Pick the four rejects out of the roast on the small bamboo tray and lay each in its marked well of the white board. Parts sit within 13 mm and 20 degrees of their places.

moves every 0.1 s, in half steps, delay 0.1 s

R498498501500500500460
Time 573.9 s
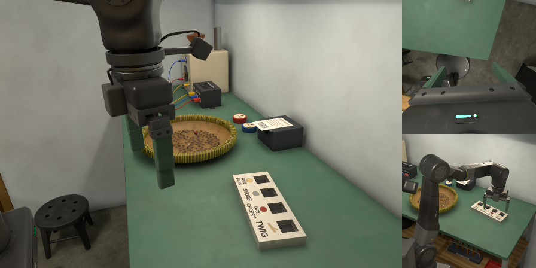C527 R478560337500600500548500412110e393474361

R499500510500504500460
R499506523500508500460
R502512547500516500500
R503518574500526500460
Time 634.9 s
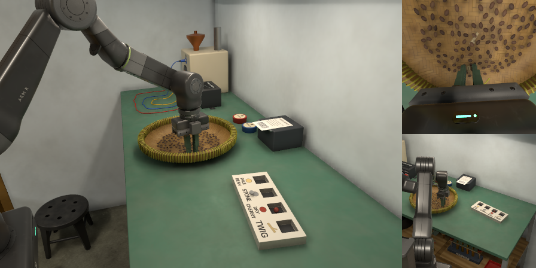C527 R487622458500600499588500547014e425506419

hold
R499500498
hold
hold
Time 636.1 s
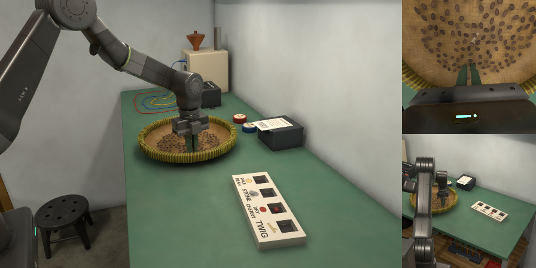C527 R487622458500600499588500547009e425506419

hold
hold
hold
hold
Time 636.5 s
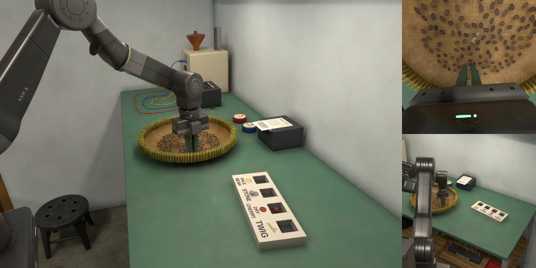C527 R487622458500600499588500547009e425506419

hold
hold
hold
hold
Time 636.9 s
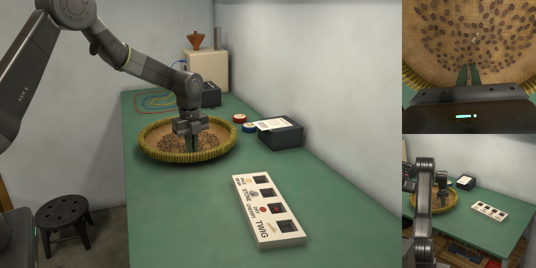C527 R487622458500600499588500547009e425506419

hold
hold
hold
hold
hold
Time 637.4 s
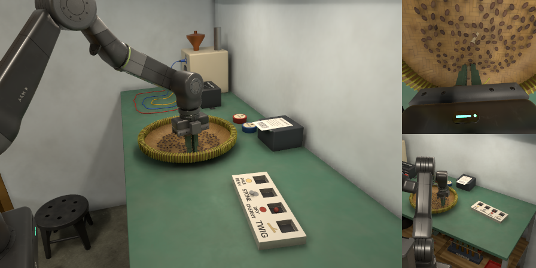C527 R487622458500600499588500547009e425506419

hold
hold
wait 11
R499488498
R499476498503502501500
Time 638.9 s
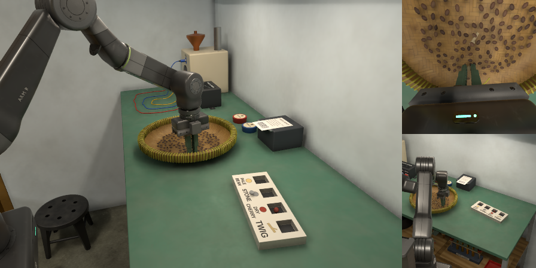C527 R487622458500600499588500547009e425506419

R499472498
R499478498
R499488498
hold
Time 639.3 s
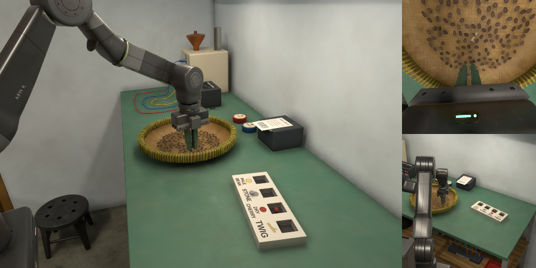C527 R487617458500600500588500547009e424503418

R499498498
hold
R499496498
R499486498
R502470496
R515454482500504500500
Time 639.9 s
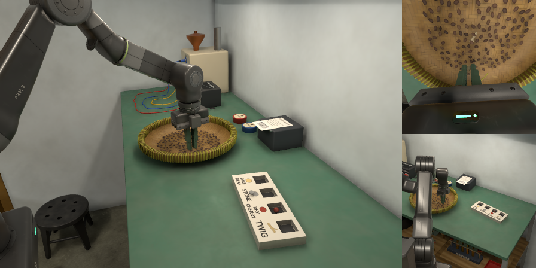C527 R487615458500600500588500547009e423502416

R533446465500508500500
R557454442500514500500
R575468425500518500500
R584482418500520500500
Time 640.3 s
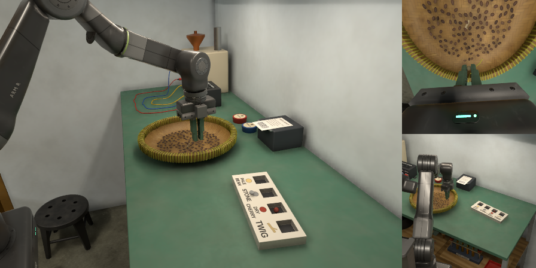C527 R496605448500600500592500539009e427500409

R585490415500520500500
R585496415499520498500
R585498415499518498500
R581500420500518500500
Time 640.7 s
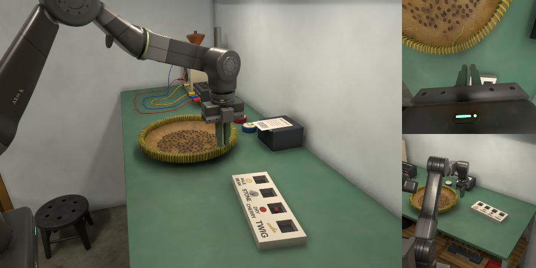C527 R516603430500600500597500525009e438505401

R575502425500518500500
R563504437499514498500
R549504452499508498500
R529506470
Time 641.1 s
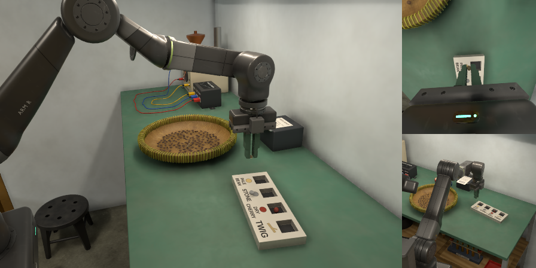C527 R530604416500600500599500514009e446511397

R514508485500502500500
R503506494
hold
hold
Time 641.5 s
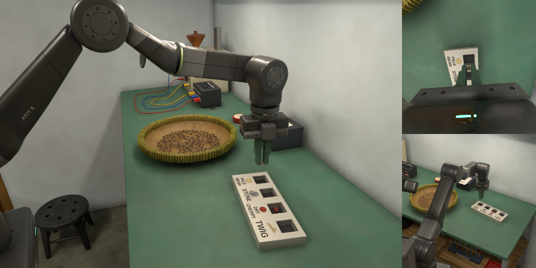C527 R535605411499600500599501512009e449514395

R498498501
R498500501
R498508501
R498520501499500498500
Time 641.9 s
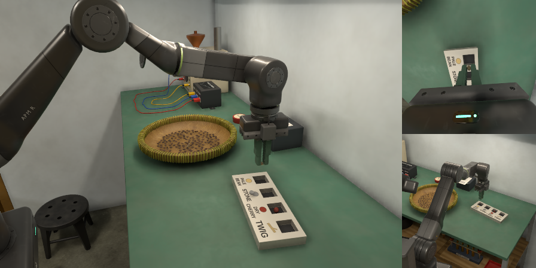C527 R535606412500600500599500512009e450514395

R498538501
R498548501
R498546501
R497536499
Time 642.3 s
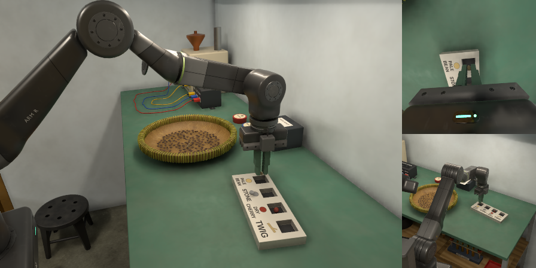C527 R535616412500600500599500512009e452518396

R497526499
R499518498
R500508500
R500502500500500500503
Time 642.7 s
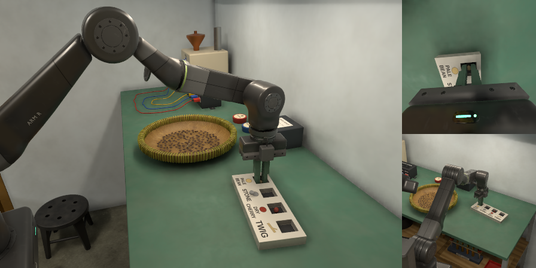C527 R535620412500600500599500512009e453519397

hold
R497498499
hold
hold
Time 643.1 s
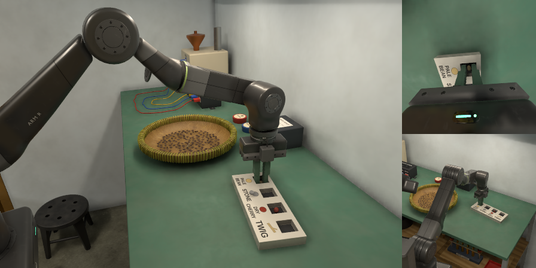C527 R535620412500600500599500512012e453520397

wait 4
R498498501
R497498502
hold
hold
hold
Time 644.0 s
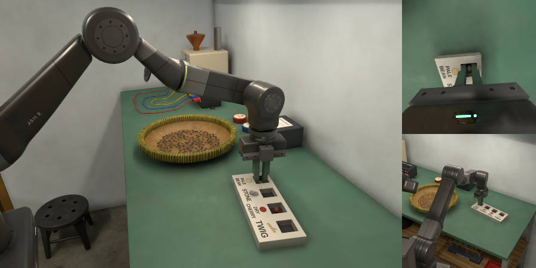C527 R534620412500600500599500512012e453520397

R498492501
R497484499
R497468495
R493454488500500500505
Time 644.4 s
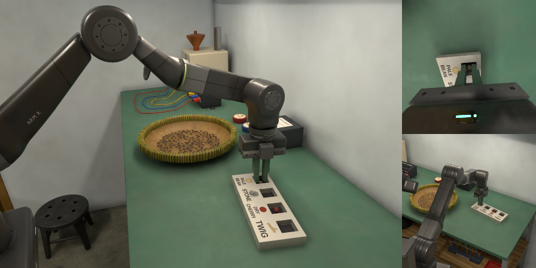C527 R534618412500600500599500512012e453519397

R481460467
R469474446
R467490438
R470498443
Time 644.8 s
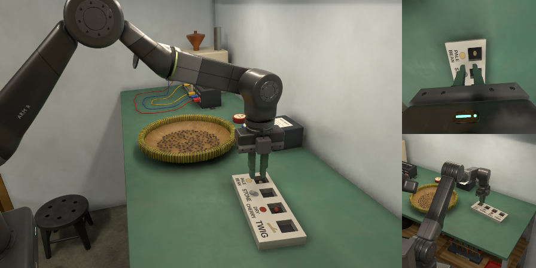C527 R530611403500600500599500512017e448512392

R477502460
R485500478
R492500491
hold
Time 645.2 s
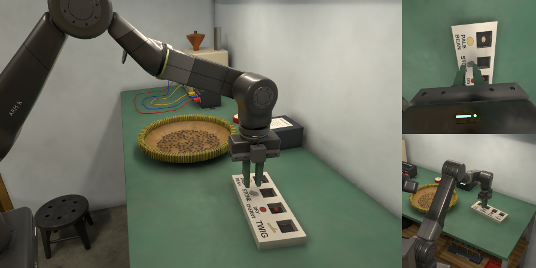C527 R526612396500600500599500512017e446507387

R497498499
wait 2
R498506501
R498514501
R497520499
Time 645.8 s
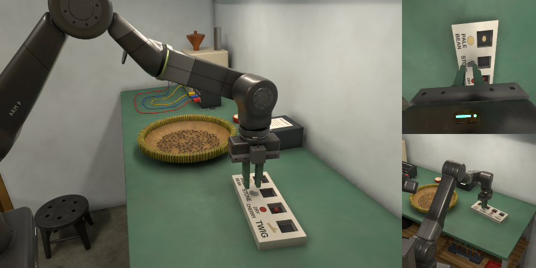C527 R526613396500600500599500512017e446507387

R497520499
R497516499
R497508499
R498502501
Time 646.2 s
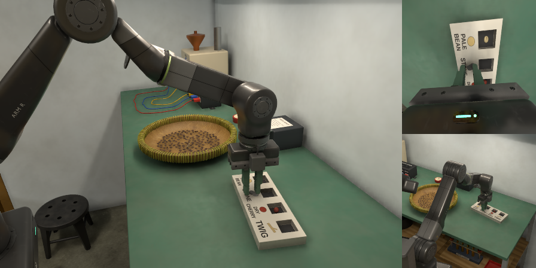C527 R526617395500600500599500512017e448509388

hold
R498498501502498499497
hold
R497498499500500500500
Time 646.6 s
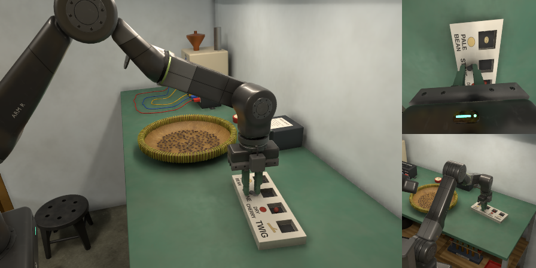C527 R526617396500600500599500513017e448509388

hold
R498498501500500500497
hold
R499498498500500500497
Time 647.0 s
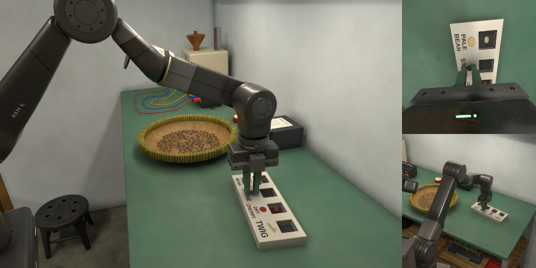C527 R526617396500600500599500513011e448509388

hold
hold
hold
R498488501
R498474501
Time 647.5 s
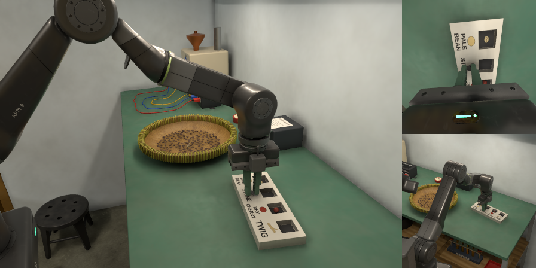C527 R526617395500600500599500513011e448509388

R510458501
R523450503500502500500
R535460505
R541476504
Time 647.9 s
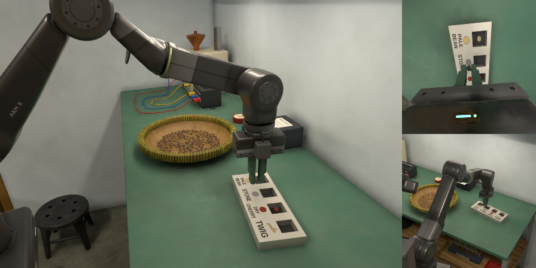C527 R530608396500600500599500512011e447508387

R534486504
R520492503
R507494501
hold
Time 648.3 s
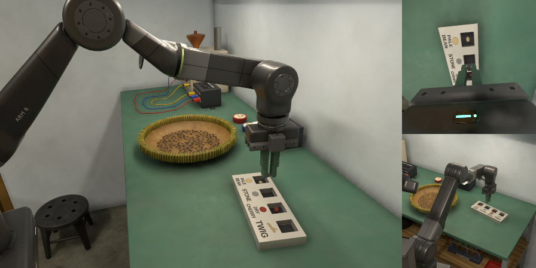C527 R536605397500600500599500512011e451512388

hold
hold
R498510501
R498522501499500498500
R497536499
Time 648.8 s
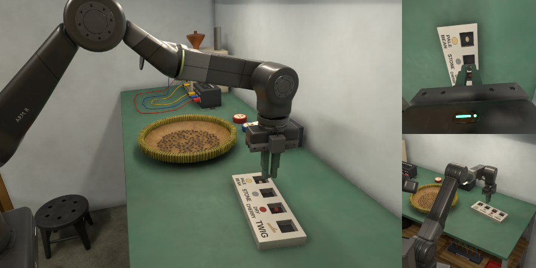C527 R536607397500600500599500512011e451513388

R499546498
R499546498
R498538501
R498524501
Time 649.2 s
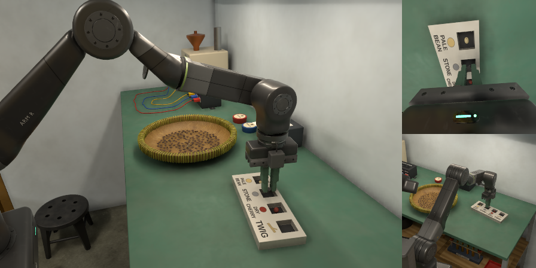C527 R536617396500600500599500512011e453516388

R497516499
R497508499
R498504501500500500503
R498500501
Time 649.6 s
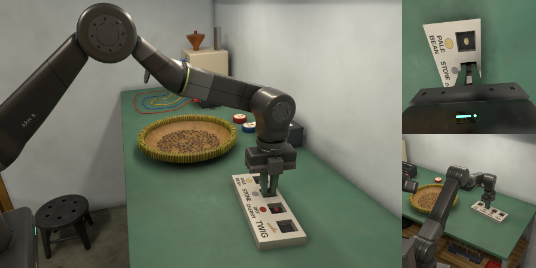C527 R536620397500600500599500512011e455518389

hold
hold
hold
hold
hold
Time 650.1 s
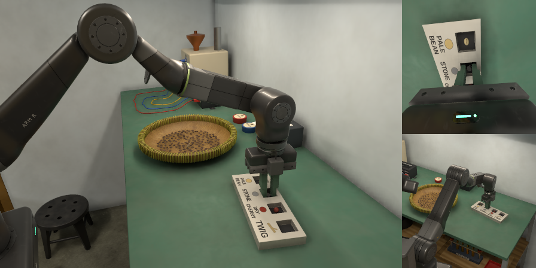C527 R536621397500600500599500512014e455518389

R497490499
R498482501
R494466506
R487452517
R469448543500504500500
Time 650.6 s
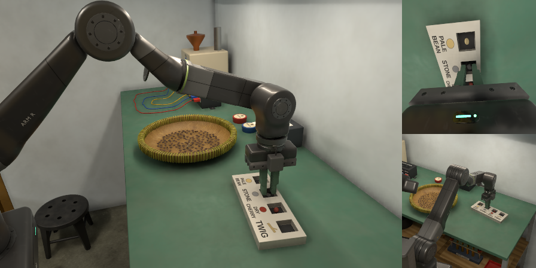C527 R536617397500600500599500512014e453516389

R450456570500508500500
R437466587500510500500
R432478594500512500500
R431488597500512500500
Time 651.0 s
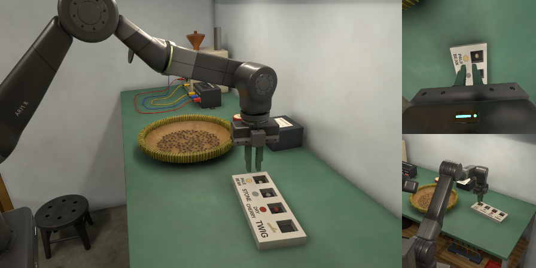C527 R527607411500600500600500507014e445508394

R431492597500512500500
R431494597501512502500
R431498597501512502500
R433498596500512500500
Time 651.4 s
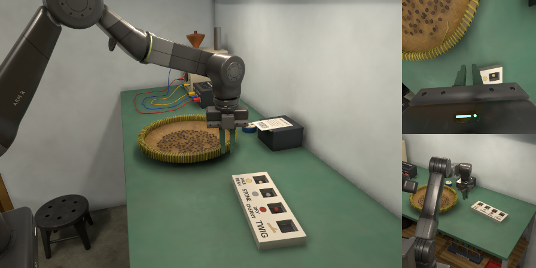C527 R512606432500600499600500498014e435504404

R431498597500512500500
R431500597501512502500
R433500593501512502500
R438500586502510499500
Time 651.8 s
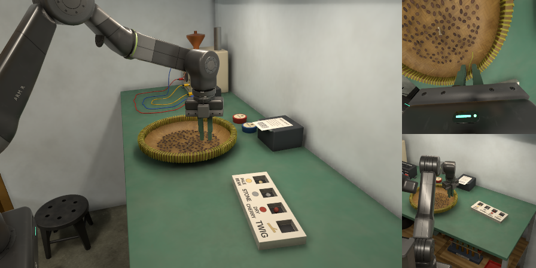C527 R495606457500600499599500487014e425503416

R446500575502508499500
R457500559501506502500
R471500542
R484506521
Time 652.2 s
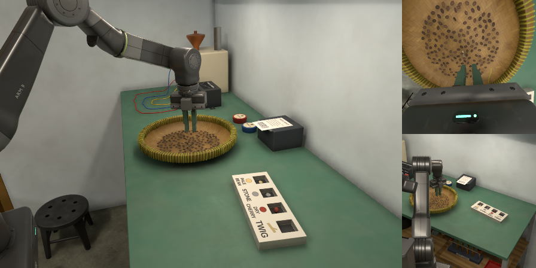C527 R485606473500600499598500481014e420504423

R494512506
R497510499
hold
hold
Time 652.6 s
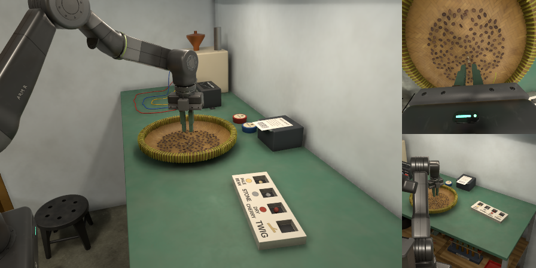C527 R483608474499600499598500482014e420505424

hold
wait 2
R500498496
R502498495
hold
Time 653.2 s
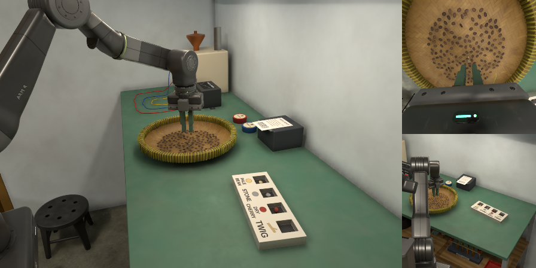C527 R483608474499600500598500482014e420505423

hold
hold
R497508499
R496520498
R496534498
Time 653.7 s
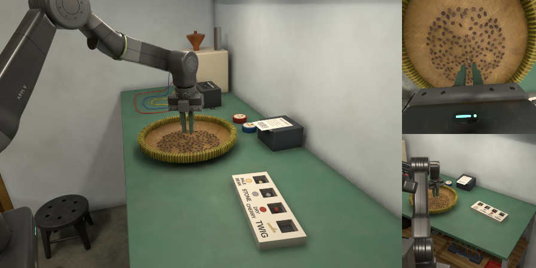C527 R483611474499600500598500482014e420506424

R496540498501502497500
R496538498
R495530496
R496518498
